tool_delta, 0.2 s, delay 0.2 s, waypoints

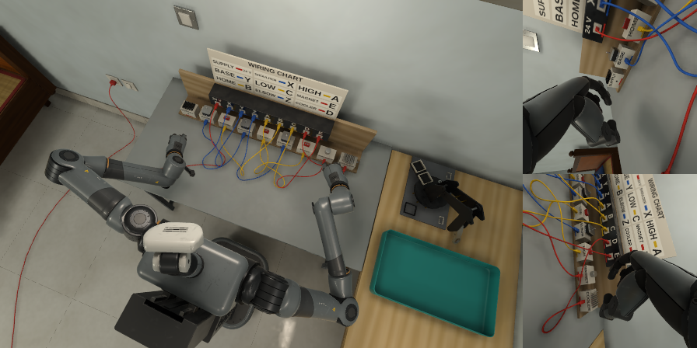R 288 1104 391, 43 84 33, -41 -14 90, 16, tips 18 23 107, 26 69 109, 6 44 75, -13 40 67. L -391 1198 562, -52 79 31, -32 16 -93, 17, tips 17 -23 108, 26 -69 109, 6 -44 75, -13 -41 67. Base. Camera 2108, 0 94 34, 100 0 0

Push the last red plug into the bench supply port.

R499501500500500500501t500499500i500500501m500500500r500500499 L481587552463497449501t500501500i500500500m500500500r500500500 B500500500
